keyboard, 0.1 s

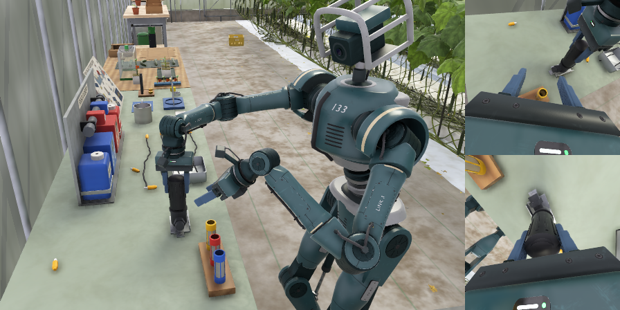R -176 657 1170, 1 100 2, -100 1 4, 52. L -74 582 1002, -73 62 30, 38 0 93, 64. Base. Camera 792, 0 42 91, 100 0 0

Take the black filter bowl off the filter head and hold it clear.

R> d1 q1 x10
